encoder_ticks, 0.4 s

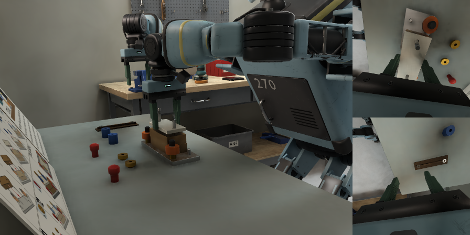R joints 141 70 -95 113 102 -100 -46, 444 -366 171, 0 -1 -100, 100 -1 0, 66. L joints 125 10 -93 87 -84 88 -13, 500 -17 85, -2 -1 -100, 100 0 -2, 55. Torso joints 361. Base. Camera 864 785 290, -43 -88 -21, -89 45 -5
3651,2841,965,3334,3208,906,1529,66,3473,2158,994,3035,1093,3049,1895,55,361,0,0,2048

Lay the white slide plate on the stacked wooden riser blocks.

3651,2841,964,3334,3208,906,1529,66,3465,2160,989,3038,1085,3041,1897,45,361,0,0,2048
